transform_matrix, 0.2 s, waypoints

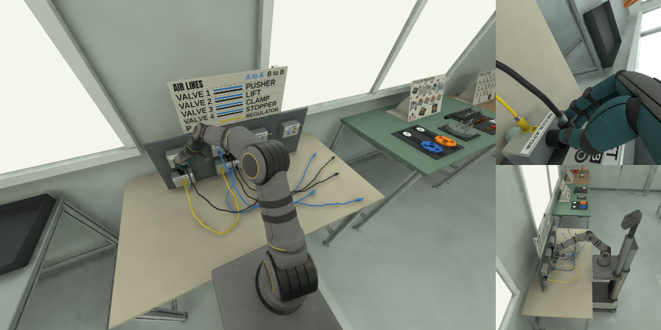R 581 180 229, 34 -1 -94, 1 100 -1, 9, tips 13 27 104, 20 49 106, 5 48 105. Base. Camera 14 127 759, 64 -28 -72, -40 -92 0
matrix: -0.940 0.007 0.342 0.581 0.003 1.000 -0.012 0.180 -0.342 -0.010 -0.940 0.229; gripper: 0.009; thumb: 0.013 0.027 0.104; index: 0.020 0.049 0.106; middle: 0.005 0.048 0.105
base: 0.000 0.000 0.000

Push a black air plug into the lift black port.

matrix: -0.935 0.009 0.354 0.580 0.007 1.000 -0.008 0.180 -0.354 -0.006 -0.935 0.230; gripper: 0.000; thumb: 0.015 0.044 0.098; index: 0.017 0.036 0.101; middle: 0.005 0.042 0.102
